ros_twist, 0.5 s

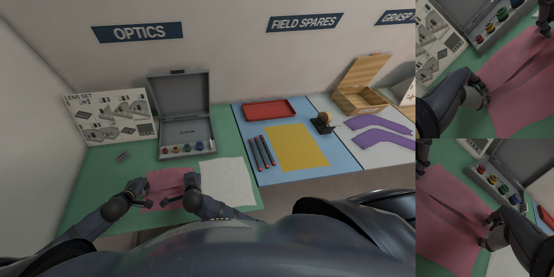R 307 45 816, 0 0 -100, 100 4 0, 16, tips 15 26 125, 15 71 125, 6 44 74, -10 40 66, -21 39 59. L 317 251 815, -1 0 -100, -99 14 1, 0, tips 15 -35 124, 16 -57 125, 7 -43 73, -10 -41 64, -22 -39 58. Base. Head -9 57. Camera 119 -11 1508, 54 -9 -84, -16 -99 0

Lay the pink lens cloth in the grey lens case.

right_twist: {linear: {x: 0.000, y: 0.000, z: 0.000}, angular: {x: 0.00, y: 0.00, z: 0.00}}
right_gripper: {position: 0.002}
right_thumb: {thumb_x: 0.000, thumb_y: 0.020, thumb_z: 0.000}
right_index: {index_x: 0.002, index_y: -0.015, index_z: 0.000}
right_middle: {middle_x: 0.000, middle_y: 0.000, middle_z: 0.000}
right_ring: {ring_x: 0.000, ring_y: 0.000, ring_z: 0.000}
right_little: {little_x: 0.000, little_y: 0.000, little_z: 0.000}
left_twist: {linear: {x: 0.000, y: 0.000, z: 0.000}, angular: {x: 0.00, y: 0.00, z: 0.00}}
left_gripper: {position: 0.000}
left_thumb: {thumb_x: 0.002, thumb_y: -0.025, thumb_z: -0.008}
left_index: {index_x: 0.004, index_y: 0.023, index_z: -0.006}
left_middle: {middle_x: 0.000, middle_y: 0.000, middle_z: -0.010}
left_ring: {ring_x: 0.000, ring_y: 0.000, ring_z: -0.008}
left_little: {little_x: 0.001, little_y: -0.001, little_z: -0.005}
cmd_vel: {linear: {x: 0.000, y: 0.000}, angular: {z: 0.000}}
head: {pan: 0.00, tilt: 0.00}
